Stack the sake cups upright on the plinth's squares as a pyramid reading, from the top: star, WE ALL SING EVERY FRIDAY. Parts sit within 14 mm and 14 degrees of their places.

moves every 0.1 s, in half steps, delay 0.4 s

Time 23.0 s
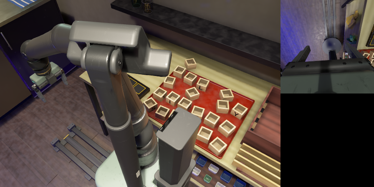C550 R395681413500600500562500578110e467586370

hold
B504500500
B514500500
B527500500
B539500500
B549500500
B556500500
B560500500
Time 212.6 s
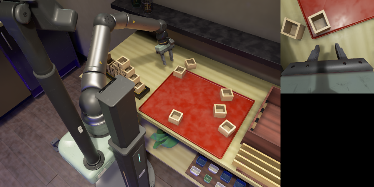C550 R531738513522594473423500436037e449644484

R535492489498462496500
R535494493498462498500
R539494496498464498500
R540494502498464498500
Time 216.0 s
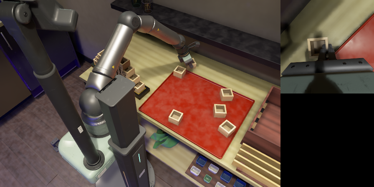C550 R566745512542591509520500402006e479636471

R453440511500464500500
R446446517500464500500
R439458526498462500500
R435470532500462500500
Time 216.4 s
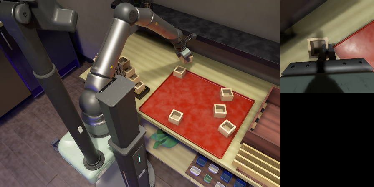C550 R558731512538591519543501410006e478621461

R431480531500464502500
R427486525500464502500
R422488519500462500500
R421486510500462500500
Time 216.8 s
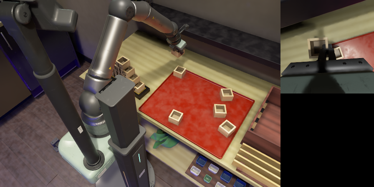C550 R547719515532591528567500426006e476610451

R421486502500462500500
R422488500500462502500
R422488496500464502500
R420488492500464500500
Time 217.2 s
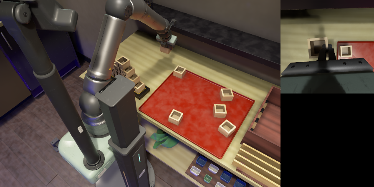C550 R530715521522591536585500448006e474604445

R421486490500462500500
R421488490500462502500
R421488488500462502500
R421486488500464500500
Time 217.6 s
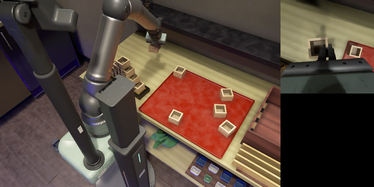C550 R512712521511591541597500475006e474600437

R423486488500464500500
R421488486500462502500
R421488486500462502500
R421488486500464500500
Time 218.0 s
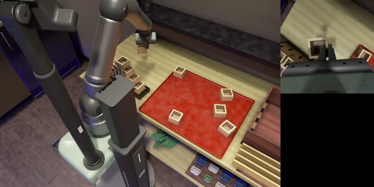C550 R494710519498591542600500504006e473596430

R421490486500462500500
R423490486500462500500
R423494486498464502500
R423498486500464502500
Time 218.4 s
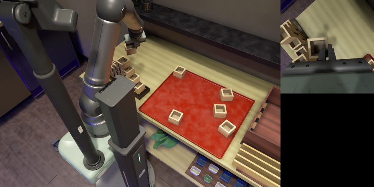C550 R477706516486591540595500532006e471594426

R435508488500466500500
R451516489500474500500
R472512495500486502500
hold
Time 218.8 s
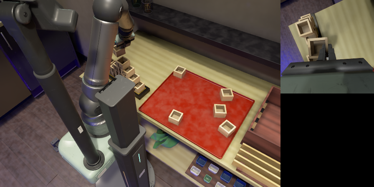C550 R459704513476591534582500558006e469592424

R500500500500498500500
hold
R500504500
R500528500
